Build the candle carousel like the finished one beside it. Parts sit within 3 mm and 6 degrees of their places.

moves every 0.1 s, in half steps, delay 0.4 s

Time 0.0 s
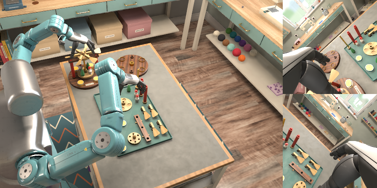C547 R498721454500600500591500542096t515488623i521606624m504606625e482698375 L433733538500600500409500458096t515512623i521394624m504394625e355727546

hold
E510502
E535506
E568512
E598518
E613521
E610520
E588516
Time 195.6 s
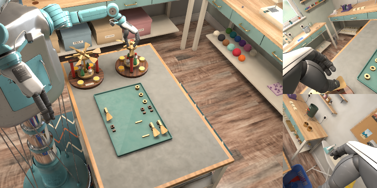C547 R435650374500600500570500429096t515488623i521606624m504606625e364635353 L498742567501597476400499495021t515471625i524435626m507435625e403706570

L471554398510488502500
L463550400510488502500e473542442
L457548402510486502500e476524462
L451546405510486502500e482510478
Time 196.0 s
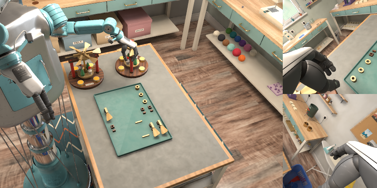C547 R435651374500600500570500429096t515488623i521606624m504606625e364635353 L495753545501598482401499485021t515471625i524435626m507435625e399715561

L449546407510488502500e490508484
L447544407510488502500e500512482
L447546407510486504500e512518480
L447548407508488504500e522522476
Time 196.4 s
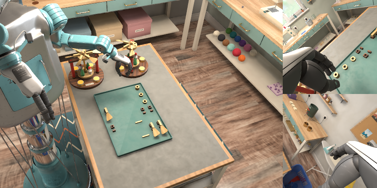C547 R435651374500600500570500429096t515488623i521606624m504606625e364635353 L486764525501599489403499476022t515471625i524435626m507435625e394721552

L449550409508490502500e530524474
L453550418506492502500e526524470
L461546432504494502500e522522470
L472538454e520514484
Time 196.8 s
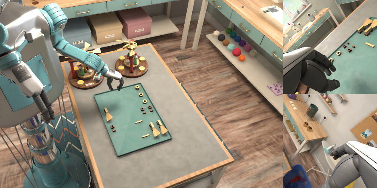C547 R435650374500600500570500429096t515488623i521606624m504606625e364635353 L475773505500600496406499467022t515471625i524435626m507435625e396725547

L484530472500500500500e514508492
L494518488
hold
L500500500
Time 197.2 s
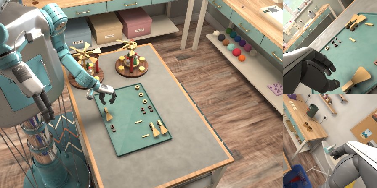C547 R435651374500600500570500429096t515488623i521606624m504606625e364635353 L467783491500600500407500463022t515471625i524435626m507435625e401729542

hold
hold
L500516502
L500532502
L500544502
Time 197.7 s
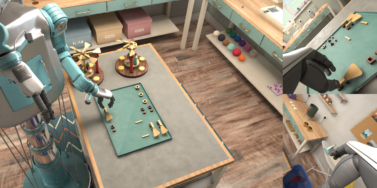C547 R435651374500600500570500429096t515488623i521606624m504606625e364635353 L466785490500600500407500463022t515471625i524435626m507435625e401729541

L500544500t500497500i500503500m500503500
L500536500t500494498i499504499m499502499
L500524500t500498500i500503500m500502500
L498512500i500501500m500501500
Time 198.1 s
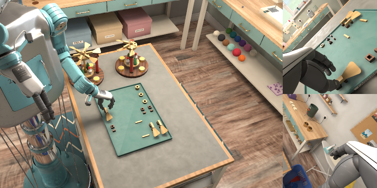C547 R435651374500600500570500429096t515488623i521606624m504606625e364635353 L466792490500600500407500463021t515471625i524435626m507435625e401730540

hold
L500502500
hold
hold
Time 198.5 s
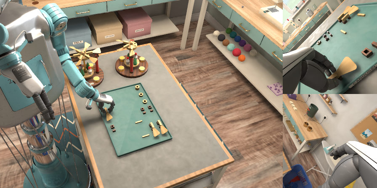C547 R435651374500600500570500429096t515488623i521606624m504606625e364635353 L466796490500600500407500463016t515468625i524438626m507437625e401730539

Lt500493500i500506500m500505500
hold
Lt500493500i500507500m500505500
Lt500497499i500503499m500501500
Lt501493497i499504498m499502498
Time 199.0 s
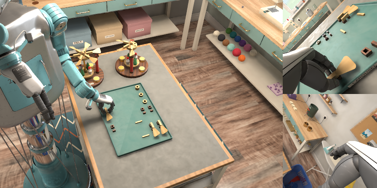C547 R435651374500600500570500429096t515488623i521606624m504606625e364635353 L466796490500600500407500463014t515468625i524439626m507438625e401730539

Lt501489496i499505498m499504498
hold
hold
L500498500
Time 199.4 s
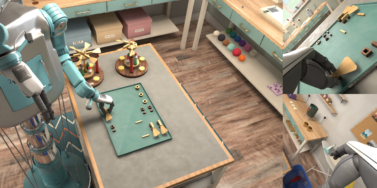C547 R435651374500600500570500429096t515488623i521606624m504606625e364635353 L466796490500600500407500463009t515466626i525442626m507441626e401730539

L500496500
L500488500
L500478500
L502460506500498500500e504494514
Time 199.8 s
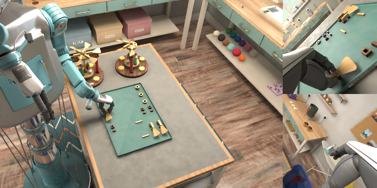C547 R435651374500600500570500429096t515488623i521606624m504606625e364635353 L466796490500600500407500463008t515465625i525442626m506441625e401730539

L506440518
L516428536500498500500
L527426558500496500500
L533430576500490500500
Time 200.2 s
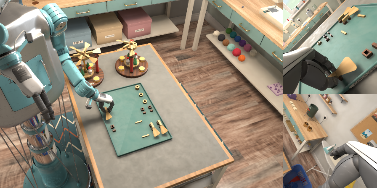C547 R435651374500600500570500429096t515488623i521606624m504606625e364635353 L466791490500600500407500462008t515465625i525442626m506441625e401730540

L537438586500484500500e512470548
L541444590502482500500
L541448592502480500500
L541452594500480500500
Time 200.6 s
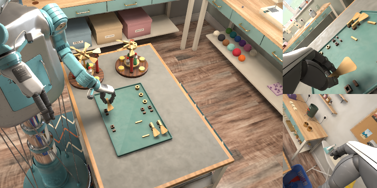C547 R435651374500600500570500429096t515488623i521606624m504606625e364635353 L471776501500600499409500459008t515465625i525442626m506441625e402725549

L541454594500478500500e512474532
L543456596502478500500
L543456596502478500500
L543456596502478500500t502491497i498506498
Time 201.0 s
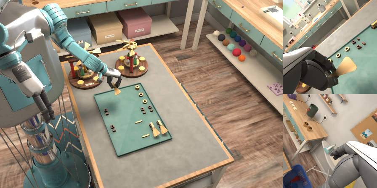C547 R435651374500600500570500429096t515488623i521606624m504606625e364635353 L479765521500600499415500447008t515464625i525442626m506441625e404719557

L543456596502480500500e522480522
L541456596500480500500e526480522
L541456596500478500500e528482520
L543456596502478498500e532484516
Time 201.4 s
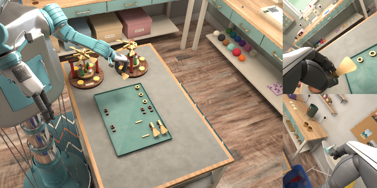C547 R435651374500600500570500429096t515488623i521606624m504606625e364635353 L488756540500600500425500434008t515464625i524442626m506441625e407715562

L545458596502478498500e538482516
L543464598502478500500e540480516
L543472598502480500500e542478514
L541486592502484500500
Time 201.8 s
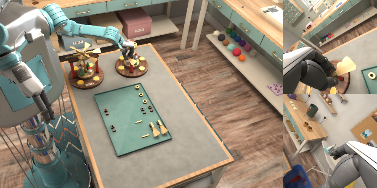C547 R435651374500600500570500429096t515488623i521606624m504606625e364635353 L496748558500600499434499425008t515465624i524442626m506441625e413711567

L535504580500490500500
L525520558
L512528530
L506524510502500498500
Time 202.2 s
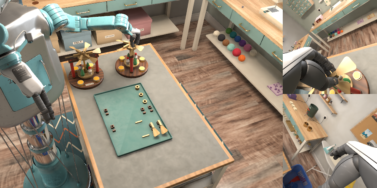C547 R435650374500600500570500429096t515488623i521606624m504606625e364635353 L505741578500600500446500416008t515465624i524442626m506441625e421707569

L502514502
hold
hold
hold
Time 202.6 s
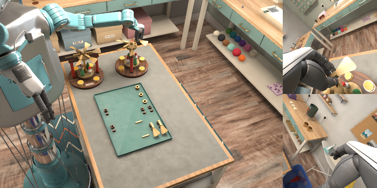C547 R435651374500600500570500429096t515488623i521606624m504606625e364635353 L509745588499600499449499414008t515465624i524442626m506441625e424707569

L492512500506492492500
L488524502510484484500
L490530500508486486500
L496528500506492490500t501491498m500504498
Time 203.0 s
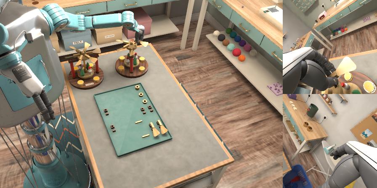C547 R435651374500600500570500429096t515488623i521606624m504606625e364635353 L510746589501600500449500414008t515465624i524442626m506441625e424707569

L500526500e494506496
L502524500
hold
L500504500
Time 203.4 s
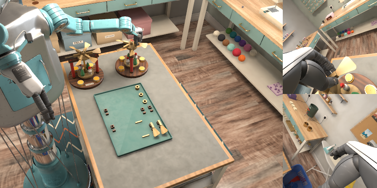C547 R435651374500600500570500429096t515488623i521606624m504606625e364635353 L508752589509599506457510410008t515465625i524442626m506442625e420712566

hold
hold
L498502496500516502500
L494502492500532504500
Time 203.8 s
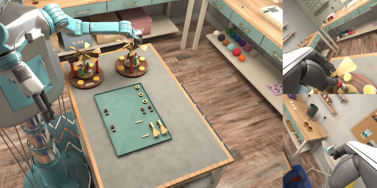C547 R435651374500600500570500429096t515488623i521606624m504606625e364635353 L508754589510599506457510410008t515465625i524443626m506442625e419712565

L492500490500538504500
L492500490498540504500
L492502490500540506500
L490500490500540504500
L490500490500540504500
